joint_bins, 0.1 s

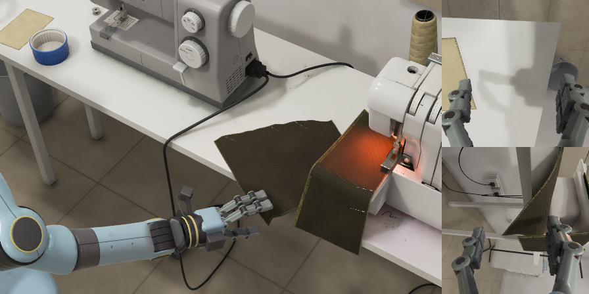R joints -17 41 68 83 27 63, 389 -683 708, 82 -53 -21, 17 -12 98, 80. L joints 27 0 91 0 -115 0, 501 241 787, 0 0 -100, 0 100 0, 104. Torso joints 408. Camera -373 -1149 1935, 53 39 -75, 57 -82 -3

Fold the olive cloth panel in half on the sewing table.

134 128 123 125 124 129 196 128 128 128 128 128 128 255 128
